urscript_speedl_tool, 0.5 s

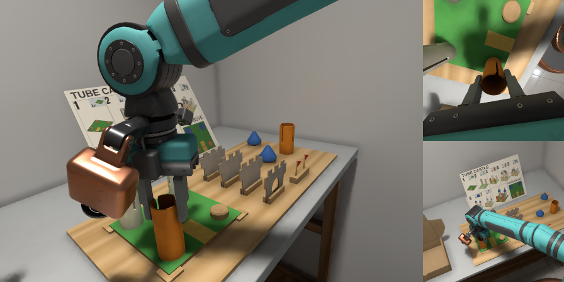R -86 219 322, 0 100 0, 98 0 -19, 44. Camera 313, -2 32 95, 100 7 0

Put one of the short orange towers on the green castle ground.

speedl(in_tool([0.001, 0.001, 0.002, 0.00, 0.00, 0.00]), a=5)
rq_move(116)
